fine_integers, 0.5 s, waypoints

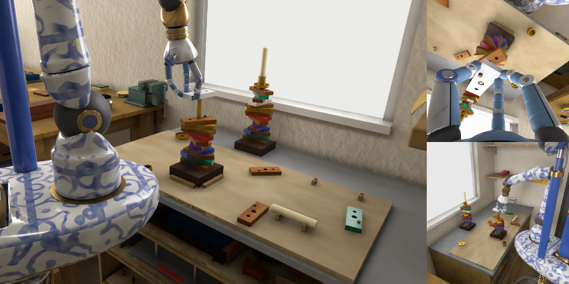R 359 134 287, 19 4 -98, -34 94 -3, 25, tips 0 -41 148, 7 7 147, -8 6 147. Base. Camera -49 -721 499, 48 80 -36, 87 -49 5
35901,13411,28738,-5100,29020,59,2476,0,-4130,14819,687,714,14675,-766,632,14687,0,0,0

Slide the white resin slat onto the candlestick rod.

35866,13474,27787,-5116,29103,-50,1030,0,-1840,14215,5,-811,13949,-226,-776,14041,10,-5,-3
